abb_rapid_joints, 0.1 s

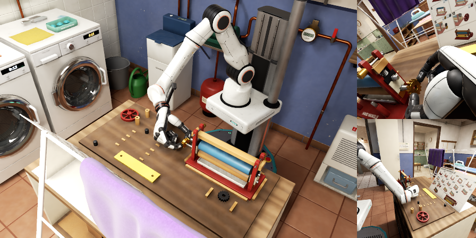R joints 13 25 117 65 81 -90, 586 166 62, -22 88 -41, 97 25 3, 18, tips 24 39 154, 24 92 156, 9 63 89, -14 60 80, -31 59 73. Torso joints 385. Base. Camera 1182 786 909, -51 -57 -64, -76 65 2
MoveAbsJ [12.9,25.2,117.1,65.2,80.8,-89.6], vmax, fine, tool0;
g_MoveTo 17.5;
Set_thumb [23.7,38.8,154.4];
Set_index [24.5,91.9,155.6];
Set_middle [8.9,63.5,89.3];
Set_ring [-14.3,59.9,80.0];
Set_little [-30.9,59.3,72.6];
Set_torso [385.2];
Set_base [0.0,0.0,0.0];

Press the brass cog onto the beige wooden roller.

MoveAbsJ [13.3,30.3,112.1,60.6,88.7,-95.0], vmax, fine, tool0;
g_MoveTo 2.6;
Set_thumb [24.6,42.9,153.3];
Set_index [25.1,88.4,155.0];
Set_middle [8.9,62.9,89.6];
Set_ring [-14.6,60.3,79.5];
Set_little [-30.2,59.1,73.2];
Set_base [0.0,-0.1,0.0];
